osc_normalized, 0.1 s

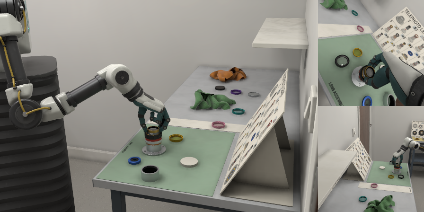R 445 -322 85, -1 1 -100, 99 -10 -1, 34, tips 15 22 124, 24 70 125, 6 71 125, -10 43 56, -22 41 51. Base. Camera 159 -1483 604, 24 91 -34, 96 -27 -3

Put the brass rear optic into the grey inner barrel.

[0.000, 0.000, 0.000, 0.000, 0.000, 0.000, 0.58, -0.003, -0.066, 0.016, 0.006, 0.035, 0.006, 0.000, 0.035, 0.007, 0.000, 0.000, 0.000, 0.000, 0.000, 0.000, 0.000, 0.000, 0.000]
